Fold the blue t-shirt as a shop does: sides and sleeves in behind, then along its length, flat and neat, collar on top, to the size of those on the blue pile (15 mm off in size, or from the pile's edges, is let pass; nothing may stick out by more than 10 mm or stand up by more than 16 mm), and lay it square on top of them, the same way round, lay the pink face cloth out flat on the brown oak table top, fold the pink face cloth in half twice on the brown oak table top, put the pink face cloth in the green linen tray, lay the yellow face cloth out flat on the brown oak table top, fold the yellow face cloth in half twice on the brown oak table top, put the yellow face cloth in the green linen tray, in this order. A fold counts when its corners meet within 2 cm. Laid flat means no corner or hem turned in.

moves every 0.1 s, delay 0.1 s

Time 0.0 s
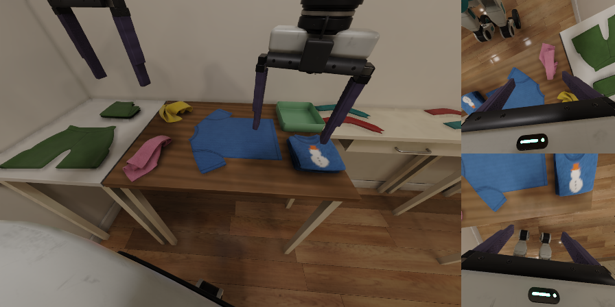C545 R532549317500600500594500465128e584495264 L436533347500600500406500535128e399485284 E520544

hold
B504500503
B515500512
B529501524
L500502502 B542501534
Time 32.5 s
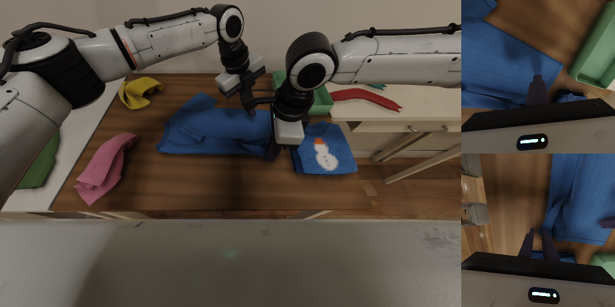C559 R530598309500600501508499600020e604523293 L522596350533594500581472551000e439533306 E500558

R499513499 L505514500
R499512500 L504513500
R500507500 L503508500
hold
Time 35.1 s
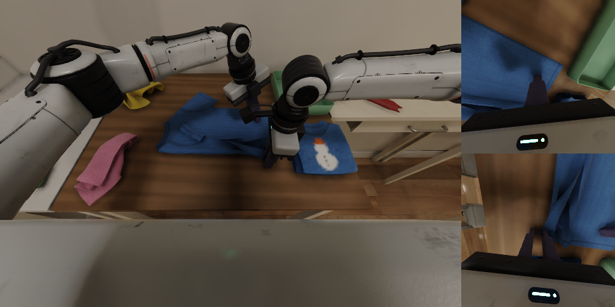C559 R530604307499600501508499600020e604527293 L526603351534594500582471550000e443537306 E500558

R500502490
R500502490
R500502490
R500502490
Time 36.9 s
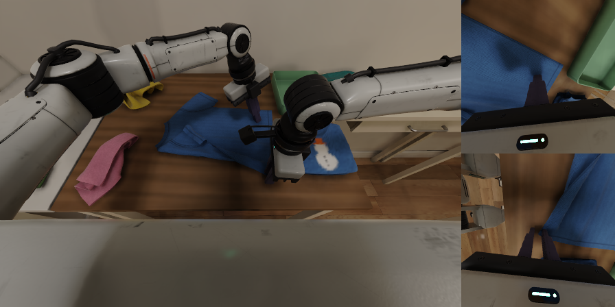C559 R529603295499600501508499600020e604527293 L526603351534594500582470550000e443537306 E500558

R501499505501501499504
R502500506502500500500
R502501506
R501504503501500500500
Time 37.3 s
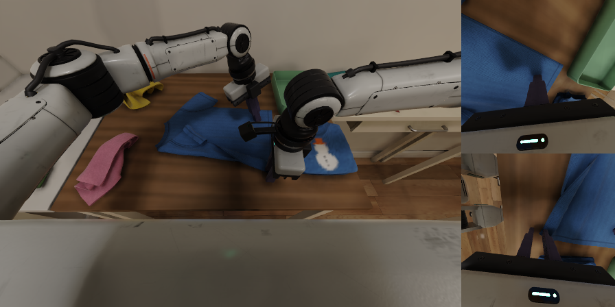C559 R530602296500600502509498600024e604526293 L526603351534594500582470550000e443537306 E500558

R500506501
R500504500
hold
hold
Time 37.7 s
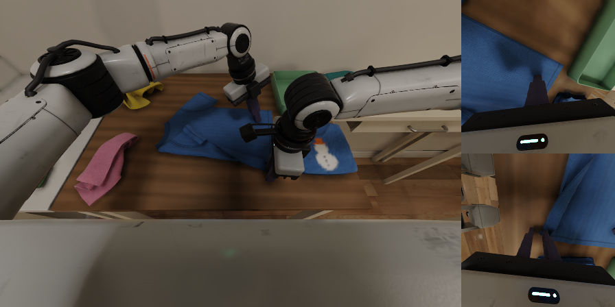C559 R530604297500600503509497600024e604527293 L526603351534594500582471550000e443537306 E500558

hold
hold
R500502500
R500503500
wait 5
R500503501499500500496
hold
R501502502500500500492
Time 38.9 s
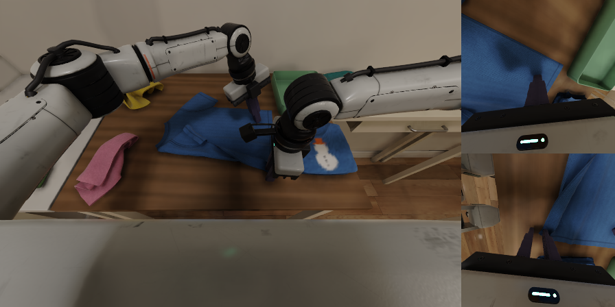C559 R530604297500600503509497600024e604527293 L526603351534594500582470550000e443537306 E500558

R501502503
R501503502499500500496
hold
R501503501499500500496
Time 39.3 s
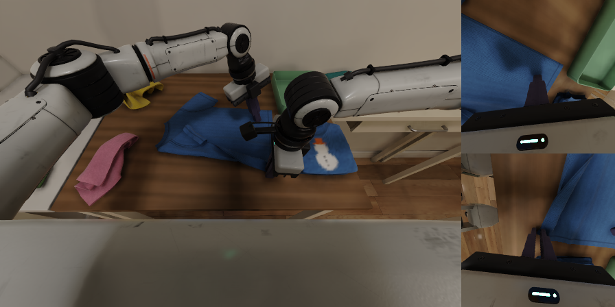C559 R530604298500600503509497600012e605527293 L526603351534594500582470550000e443537306 E500558

R501503502
R500503502500500499497
hold
R501503502
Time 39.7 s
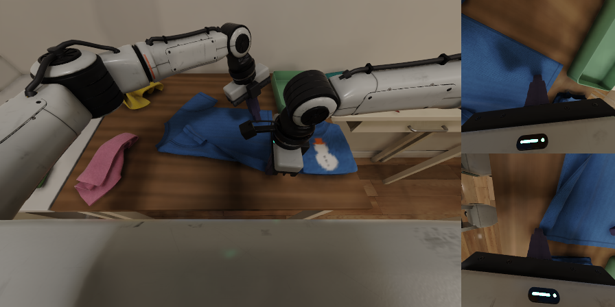C559 R530604299501600504509496600000e604527293 L526603351534594500582470550000e443537306 E500558

hold
R501503502
hold
R500504501
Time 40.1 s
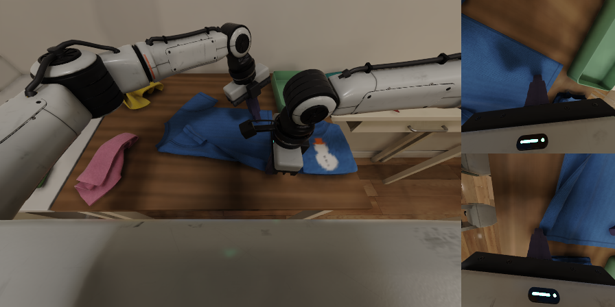C559 R530604300501600503509497600000e604527293 L526603351534594500582470550000e443537306 E500558

hold
R501503501
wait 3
R500500501
R500496501
R500494501
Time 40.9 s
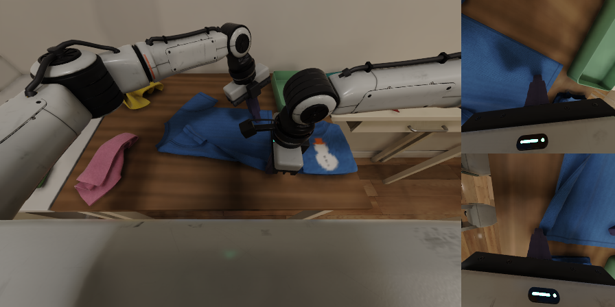C559 R530603300501600503509497600000e604527293 L526603351534594500582470550000e443537306 E500558

R500493500500500500510
R500492499499500501500
R500492499498500501520
R500493499
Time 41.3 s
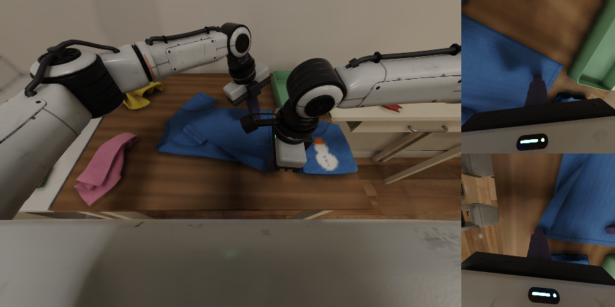C559 R530600299500600502509498600008e605525292 L526603351534594500582471550000e443537306 E500558

R500493500499500500522
R500492499498500500500
R499493499
R499496500
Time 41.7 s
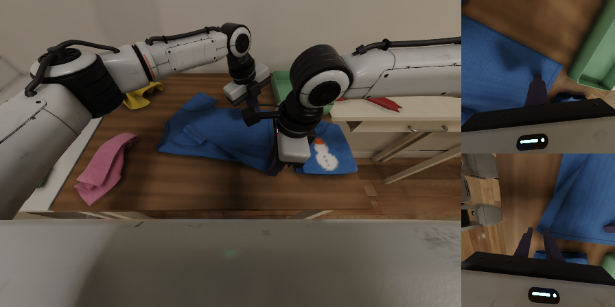C559 R530597299500600500509500600030e605524292 L526603351534594500582471550000e443537306 E500558

R500499500
hold
hold
R499502501501506500500
R498504502501511500497
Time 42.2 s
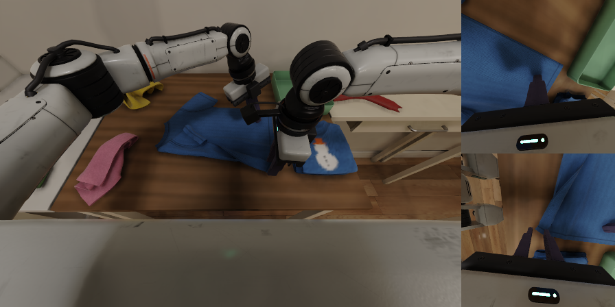C559 R530596299500600500510500599030e605524292 L526603351534594500582471550000e443537306 E500558

R497505502501513499500
R497505502502514499500
R497504502502513499500
R497505501502512500500
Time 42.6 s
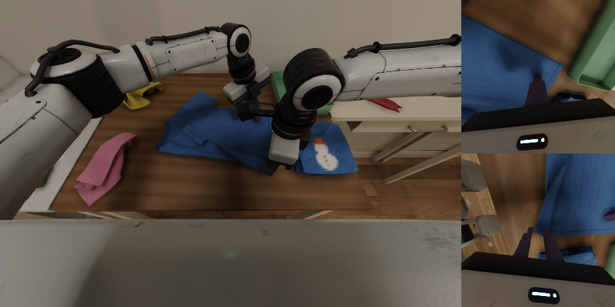C559 R528598300501600503532497595027e602524294 L526603351534594500582471550000e443537306 E500558

R498507501501508500500
R500509500
R500511500
R500511500e498503501
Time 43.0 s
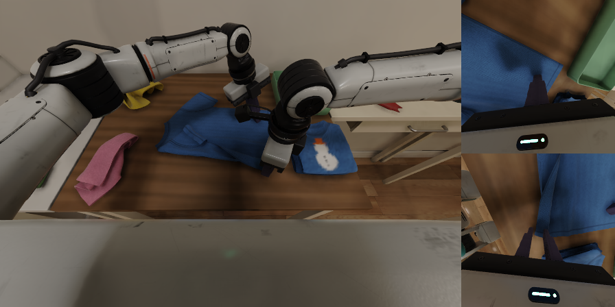C559 R528602300502600504539496592027e601526295 L526603351534594500582471550000e443537306 E500558

Re500498500
hold
R500500500
hold
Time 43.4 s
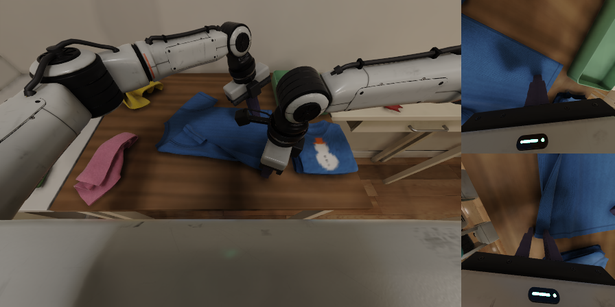C559 R528603300502600504539496592027e601526295 L526603351534594500582471550000e443537306 E500558

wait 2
R500502500
R500503500
R500503500
R500503500
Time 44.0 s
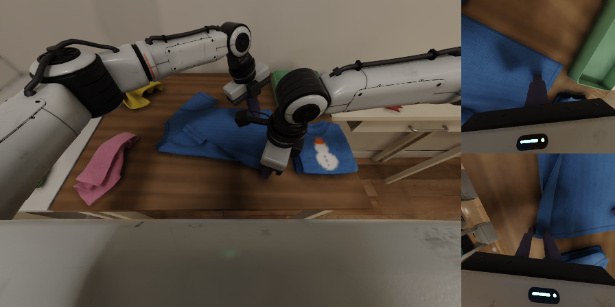C559 R528604300502600504539496592027e601526295 L526603351534594500582471550000e443537306 E500558

R500504500
hold
R500503500
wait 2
R500503501500500500496
R501503501
R501503502499500501492
R501503503
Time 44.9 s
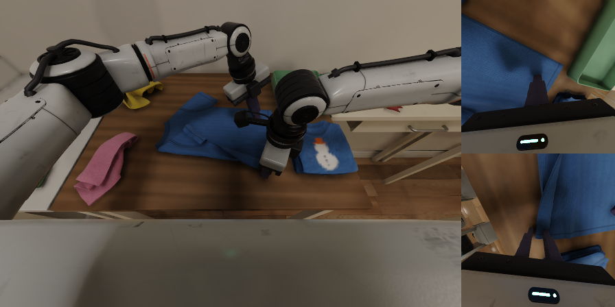C559 R528604300502600504539495592027e601526295 L526603351534594500582470550000e443537306 E500558

R501503501499500500496
R501503502500500500494
R501503501500500500494
R501503501
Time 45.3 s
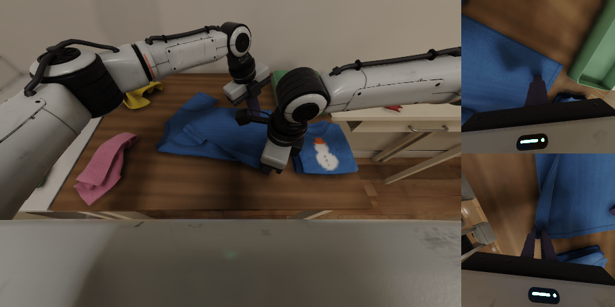C559 R528604301502600504539495592013e601526295 L526603351534594500582470550000e443537306 E500558

R501503501499500500497
R501503502
R501503502499500500497
R502503502
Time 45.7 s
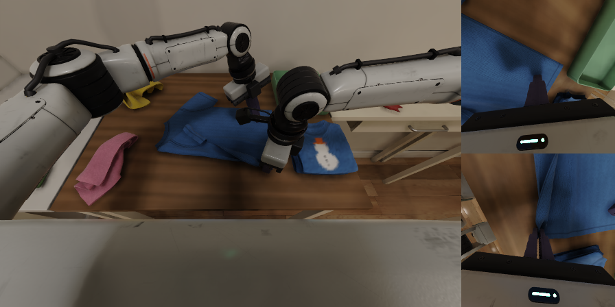C559 R528604302502600504539496592005e602526295 L526603351534594500582470550000e443537306 E500558

R502503502
R502503503
R501503502500500500500
R501503501
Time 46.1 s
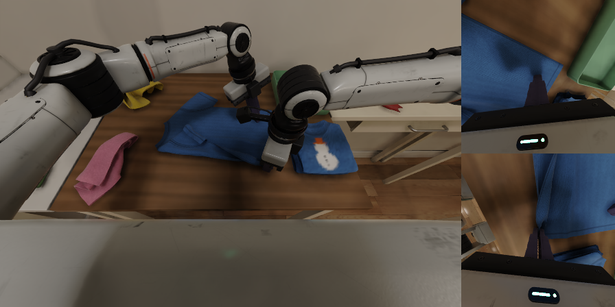C559 R529604303502600504539496592004e602526295 L526603351534594500582470550000e443537306 E500558

hold
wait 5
R500498501500499500500
R500492501500497500500
R499489502499496500500
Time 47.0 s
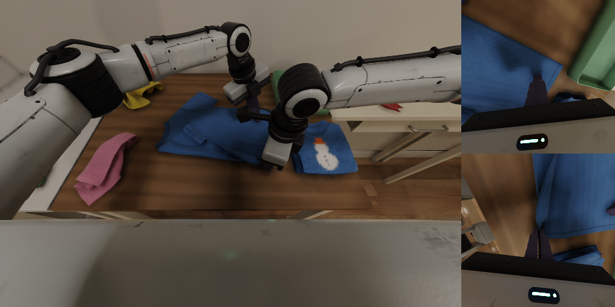C559 R529602303502600504537496593004e602525294 L526603351534594500582471550000e443537306 E500558

R499489502499497500500
R499489502499497500500
R500490503500496501500
R500491503500496501500
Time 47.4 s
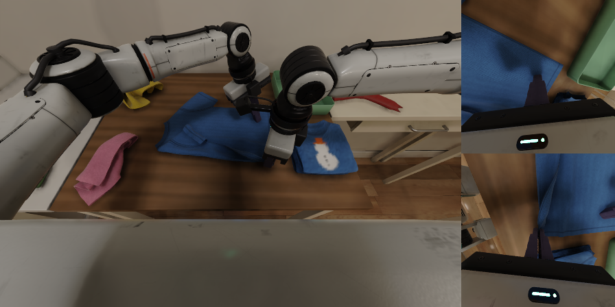C559 R528598304501600503532497595004e602524294 L526603351534594500582471550000e443537306 E500558

R500491504499497500500
R500491506499497500500
R501491507499496500500
R502492509500496500500
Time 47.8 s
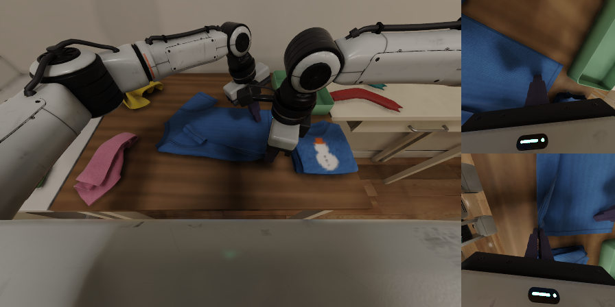C559 R529593306501600502527498596004e602522294 L526603351534594500582471550000e443537306 E500558

R502494510500497500500
R503498510500497500500
R503501510500497500500
R503504509500497500500
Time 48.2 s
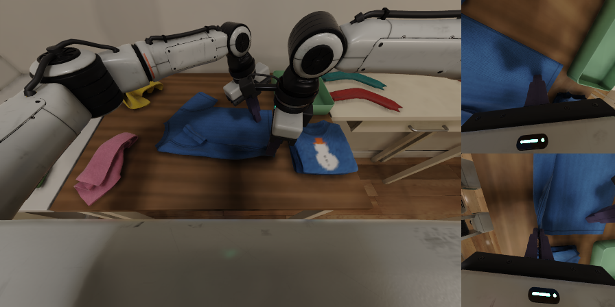C559 R530592310500600502522498598004e603522293 L526603351534594500582471550000e443537306 E500558

R504506509500496500500
R504507509499496500500
R503508508499497500500e501501500
R503509506500497500500
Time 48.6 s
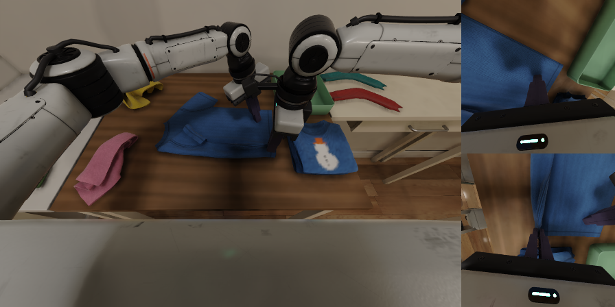C559 R531595314500600500517500599004e603523293 L526603351534594500582471550000e443537306 E500558

R503509506500496500500
R503509505500496500500
R503509505500497500500
R503510504500497500500
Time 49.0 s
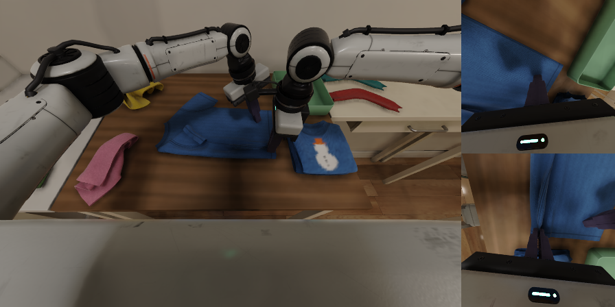C559 R532599316500600501512499599004e604525293 L526603351534594500582471550000e443537306 E500558

R503510503500497501500
R501506502500498501500
hold
R500501500
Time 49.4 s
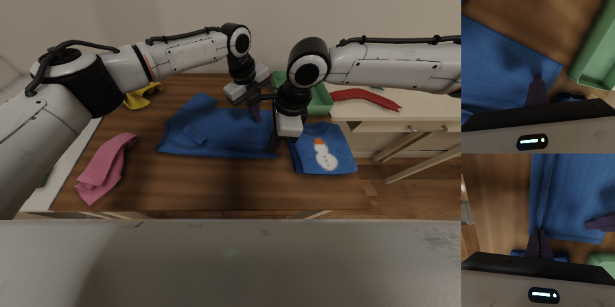C559 R533602317499600500509500600004e604527293 L526603351534594500582471550000e443537306 E500558

hold
hold
R500503499
R500504498
R501503499
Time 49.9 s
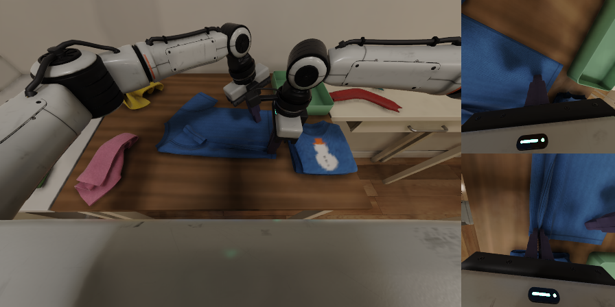C559 R533603317500600500509500600004e604528293 L526603351534594500582470550000e443537306 E500558

R501502500
hold
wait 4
R500502500
hold
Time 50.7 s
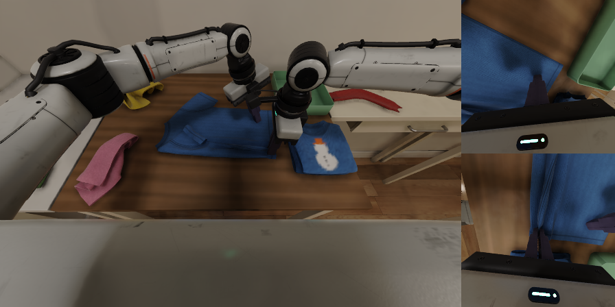C559 R533603317500600500509500600004e605528293 L526603351534594500582470550000e443537306 E500558

R500502500
R500502499
R499502496
R499502495
R500502495
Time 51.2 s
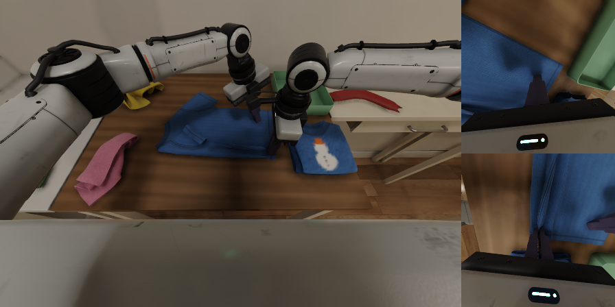C559 R533603316500600501509499600004e605528293 L526603351534594500582470550000e443537306 E500558

R500502494
R500502494
R500502494
R500502494
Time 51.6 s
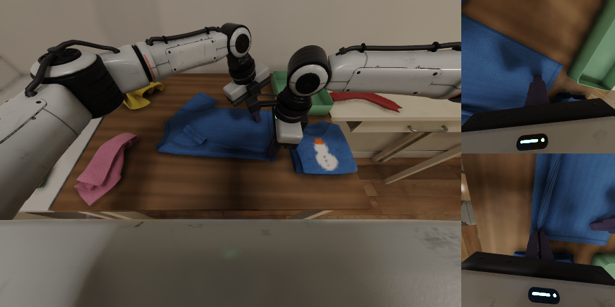C559 R533603314500600501509499600004e605528292 L526603351534594500582470550000e443537306 E500558

R499503494
R499502494
R500502494
R500503494
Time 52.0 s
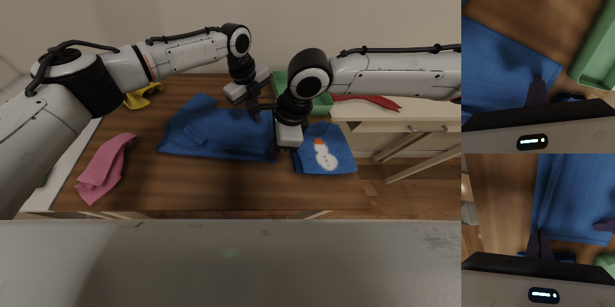C559 R533603312500600501509499600004e606528292 L526603351534594500582470550000e443537306 E500558

R500502494
R500502494
hold
hold
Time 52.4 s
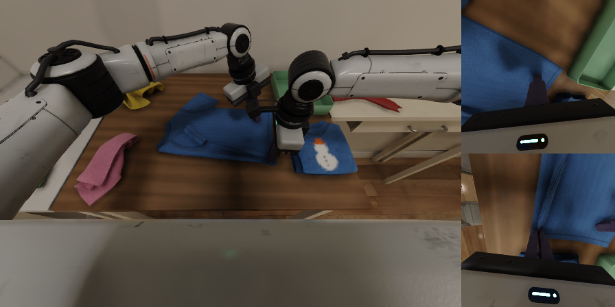C559 R533603310500600501509499600004e606528292 L526603351534594500582470550000e443537306 E500558

hold
R500499501 L500499500
R500496503499500500510 L499497500
R501496503499500500506 L499495500
R500498502500500500516 L498493500500500499510
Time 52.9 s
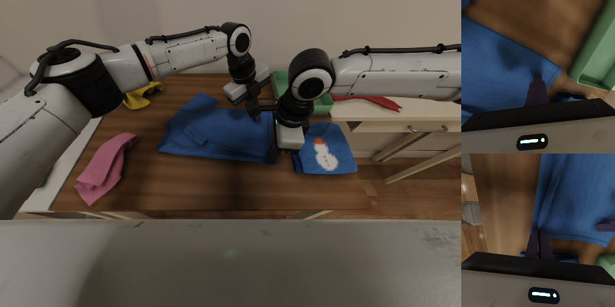C559 R533603310500600500509500600004e606528292 L526603351534594500582471550000e443537306 E500558

L494487500500500500507
R500500500500500500526 L489480501500500500510
L488477500
R500498500 L486479500500499501513
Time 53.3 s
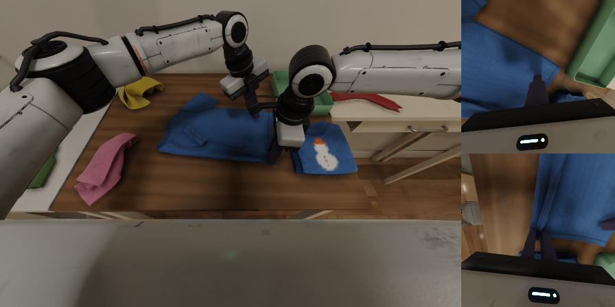C559 R533602311500600500509500600030e606528292 L522596351534594500581470550000e438533306 E500558

R500492500 L479485500499496503500
R500485500 L472490501499492506515
R499482500 L470493501498491507500e487485498
R500483501 L470494501498491508506e490485498
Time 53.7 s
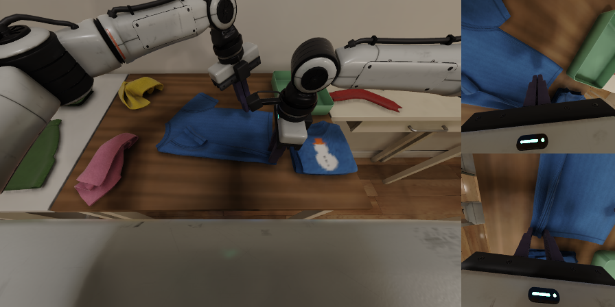C559 R533597311499600500509500600030e606525292 L513589351529596502579475557015e432528305 E500558

R502485508 L469493501498491508500
R505486515 L469493501498491508500
R506487517 L469493502498490507500
R505487518 L470493501498490507505
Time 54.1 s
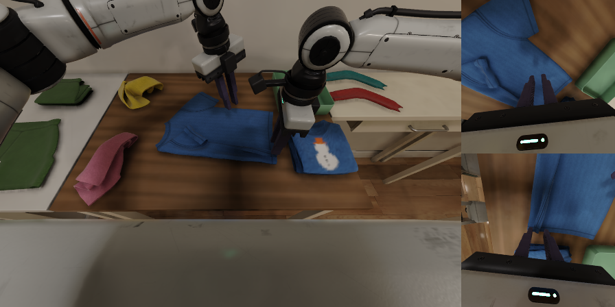C559 R534591314499600500509500600030e606523291 L500586351518598503573485567019e428524305 E500558

R505488517 L469492500498491508500
R505488517e497492501 L469492500498491508500
R505487518 L469493501498491508500
R505488516 L472493501498491507500
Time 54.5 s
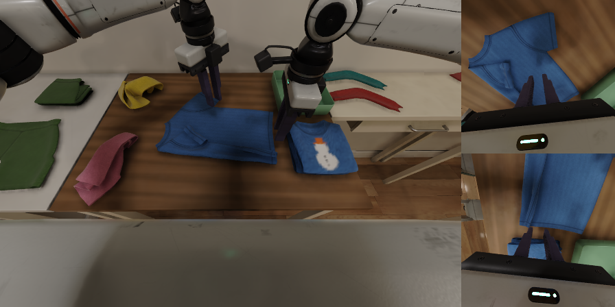C559 R536586322499600500509500600030e605521292 L487583352507600502563494577024e423520303 E500558

R503493510 L483496500
L494499500499499502503
L499500500500500501500
L501500500
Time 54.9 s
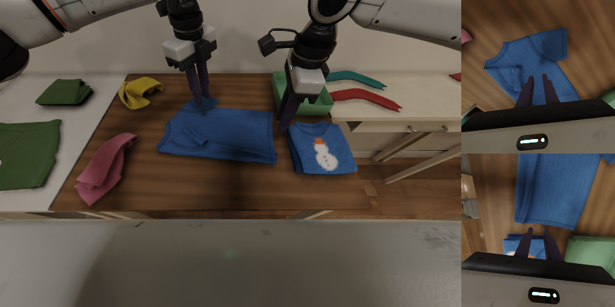C559 R537582327499600500509500600030e604519292 L479581352500600500557500582024e422519303 E500558

hold
hold
hold
R498502491500500499495 L496501489500502500495
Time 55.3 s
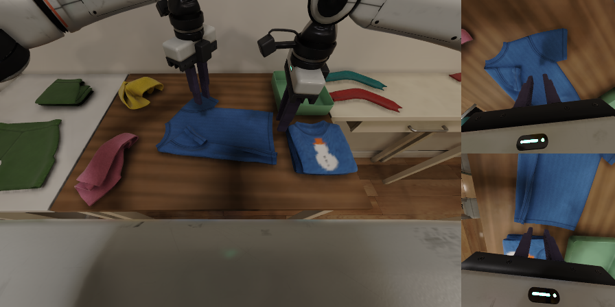C559 R537582327500600500509500600030e604519292 L479581352500600501557499582027e422519303 E500558

R495504482500500499490 L491503478500503500491e478498493
R493505479501500500500 L489504476500503499500e476498492
R493507480501501500485 L490506477500503499487
R494509482 L491508479500503500500
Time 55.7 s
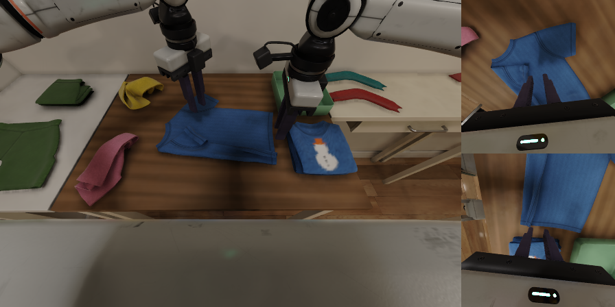C559 R535585318500600501510499600015e605520291 L475583342501600501561498579014e412519299 E500558

R495509483500501500495 L491509480499503500496
R496509485 L492510481499503500500
R496510487 L493511483500504500500
R496511489 L494512485500504500500
